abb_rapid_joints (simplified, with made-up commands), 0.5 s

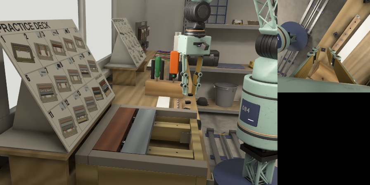R joints -1 23 139 -1 17 95, 513 9 72, 0 0 -100, 100 -6 0, 33. Torso joints 17. Base. Camera 1155 1000 388, -35 -89 -28, -93 36 3
MoveAbsJ [-1.3,23.2,139.2,-0.8,17.5,95.3], v10, fine, tool0;
g_MoveTo 33.3;
Set_torso [16.8];
Set_base [0.0,0.0,0.0];

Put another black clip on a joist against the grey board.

MoveAbsJ [-1.4,24.7,139.7,-0.9,15.5,100.1], v40, fine, tool0;
